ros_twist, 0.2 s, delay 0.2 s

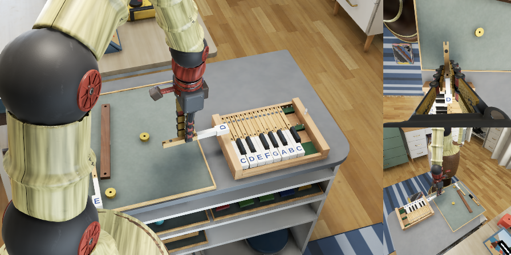R 507 -176 845, -1 2 -100, 94 35 0, 12. Base. Camera -278 -196 1754, 66 1 -75, 2 -100 1

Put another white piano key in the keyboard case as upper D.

twist: {linear: {x: 0.107, y: -0.263, z: -0.003}, angular: {x: 0.00, y: 0.00, z: -1.39}}
gripper: {position: 0.000}
cmd_vel: {linear: {x: 0.000, y: 0.000}, angular: {z: 0.00}}
